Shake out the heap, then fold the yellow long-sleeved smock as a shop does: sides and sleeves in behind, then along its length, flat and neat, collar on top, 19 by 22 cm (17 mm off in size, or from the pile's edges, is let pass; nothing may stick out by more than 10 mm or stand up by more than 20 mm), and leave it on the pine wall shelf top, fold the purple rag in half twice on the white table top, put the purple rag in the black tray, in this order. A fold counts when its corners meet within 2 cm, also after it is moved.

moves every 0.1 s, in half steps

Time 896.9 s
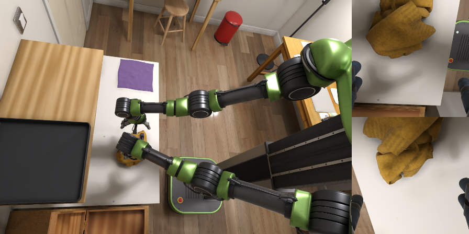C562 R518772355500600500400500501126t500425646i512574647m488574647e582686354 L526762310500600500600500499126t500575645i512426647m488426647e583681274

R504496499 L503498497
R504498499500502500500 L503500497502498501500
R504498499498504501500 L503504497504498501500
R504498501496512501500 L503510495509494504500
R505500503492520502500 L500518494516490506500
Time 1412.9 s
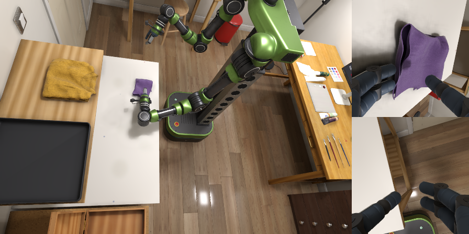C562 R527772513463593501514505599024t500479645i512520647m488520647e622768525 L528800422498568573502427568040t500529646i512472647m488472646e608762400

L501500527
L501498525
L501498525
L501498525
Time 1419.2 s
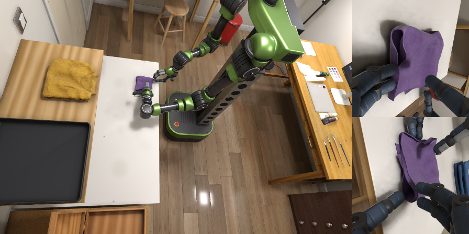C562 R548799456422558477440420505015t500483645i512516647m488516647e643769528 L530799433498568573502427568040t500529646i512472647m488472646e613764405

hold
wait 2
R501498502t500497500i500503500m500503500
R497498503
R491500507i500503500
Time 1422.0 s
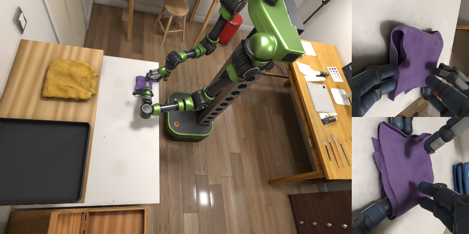C562 R536801455422558477440420504021t500481645i512519647m488519647e636769522 L530799433498568573502427568040t500529646i512472647m488472646e613764405

R500498492
R500500492
R499500490
R501500489
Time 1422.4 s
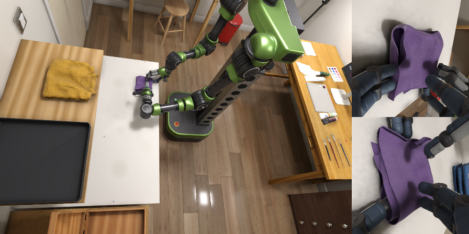C562 R536801454422558477440420504021t500481645i512519647m488519647e635769521 L530799433498568573502427568040t500529646i512472647m488472646e613764405

R502500491t500498501
R502500491
R500498492
R500498492t500497500
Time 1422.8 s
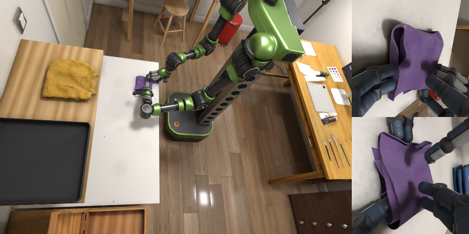C562 R536801452422558477440420504021t500480646i512519647m488519647e634769521 L530799433498568573503427568040t500529646i512472647m488472646e613764405

R500500494
R501500496
hold
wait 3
L501496502
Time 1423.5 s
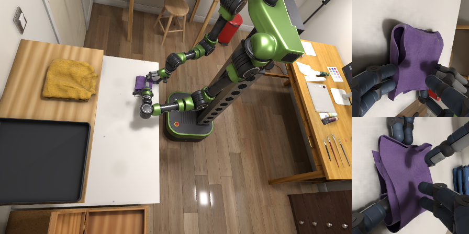C562 R536801451422558477440420504022t500480645i512519647m488519647e634769520 L530799433498568573502427568040t500529646i512472647m488472646e613764405

L501494502
Rt500497501 L501490504
L501490504
L503488503
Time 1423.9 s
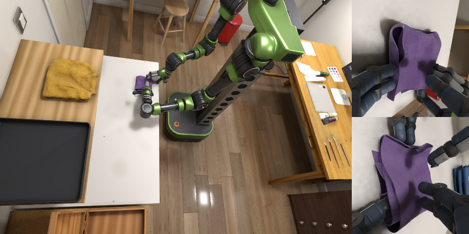C562 R536801451422558477440420504022t500480645i512519647m488519647e634769520 L530797434498568573502427568040t500529646i512472647m488472646e614765405

L503488503
L501488504
hold
L501494502
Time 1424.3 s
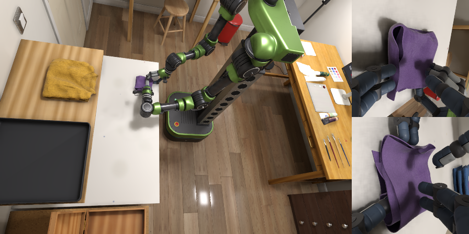C562 R536801451422558477440420504022t500480645i512519647m488519647e634769520 L530796434498568573503427568040t500529646i512472647m488472646e614765405

hold
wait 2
R500498500 L500498500
L499498502
R501496502t500498501 L495496504
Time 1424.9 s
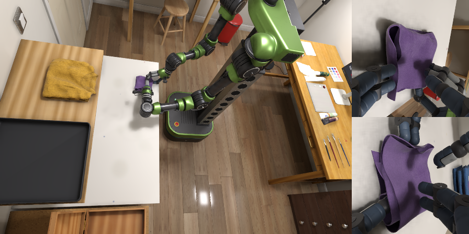C562 R536801451422558477440420504022t500479646i512519647m488519647e634769520 L530796434498568573503427568040t500529646i512472647m488472646e614765405

R503494503 L493494504
R503494503
R503494503 L494496502
R505496503t500501500
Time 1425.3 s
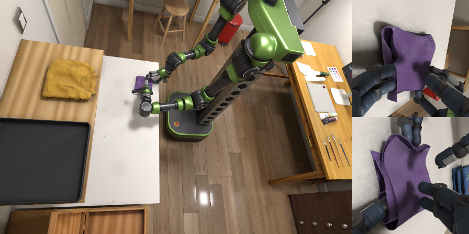C562 R536800452422558477440420504024t500478646i512519647m488519647e634769520 L529795434498568573502427568040t500529646i512472647m488472646e612764405

R509496502 L499496502
R517496502t500502499 L499496502
R523496502 L497496503
R528498503 L495496504
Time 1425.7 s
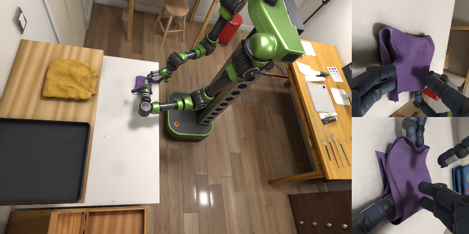C562 R538799452422558477440420504022t500480645i512519647m488519647e635769521 L528795435498568573502427568040t500529646i512472647m488472646e612764405

R528498503
R525500501 L497498503
R523498500t500503500i500496500m500496500
R520500499t500506498i500495498m500495498
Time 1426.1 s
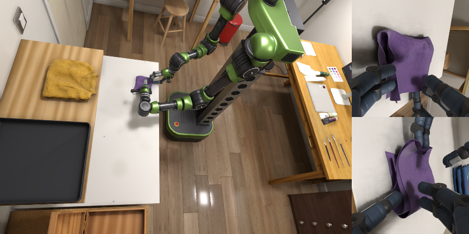C562 R542799452422558477440420504018t500482645i512518647m488517647e637769523 L527795435498568573502427568040t500529646i512472647m488472646e611764405

R519500495t500503500i500497500m500497500 L500498500
R518502489t500507498i500495498m500494498
R516502483t500499501i500500501m500500501
R513502478t500504499i500496499m500496499
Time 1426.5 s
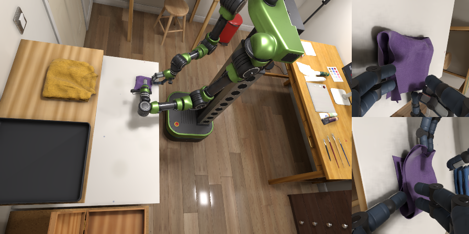C562 R545800450422558477440420504010t500486644i512514646m488514646e638769524 L527795435498568573502427568040t500529646i512472647m488472646e611764405

R510500475t500497501i500502501m500502501 L502498501
R504500476
R502500477
R498498478
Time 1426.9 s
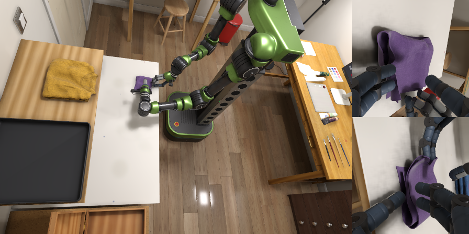C562 R545800446422558477440420504013t500484645i512515646m488515646e637769522 L527794435498568573502427568040t500529646i512472647m488472646e611764405

R496498478
R497498482
R498500486
hold
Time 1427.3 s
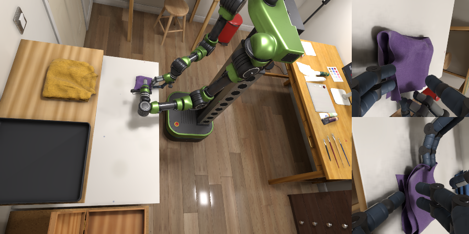C562 R545800443422558477440420504014t500484645i512515646m488515646e635769520 L527794435498568573502427568040t500529646i512472647m488472646e611764405

hold
R500498500
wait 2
R502498501498500501500t500495500i500505500m500505500
R502498499496502499500
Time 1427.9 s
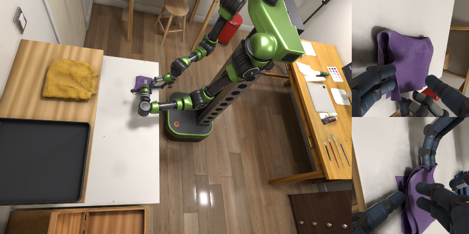C562 R544800442422558476440420504016t500483645i512516646m488516647e634769520 L527794435498568573502427568040t500529646i512472647m488472646e611764405

R503498497491508498500
R503498495485512498500
R502498491481516497500
R504498491479518498500
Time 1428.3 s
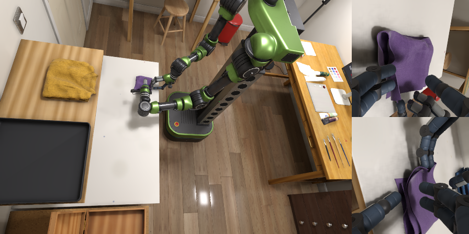C562 R544800442421557477440421513023t500479645i512520646m488520647e635769520 L527794435498568573502427568040t500529646i512472647m488472646e611764405

R504498491476520496500
R504498491476520496500
R502500491474520497500
R502500491474520497500
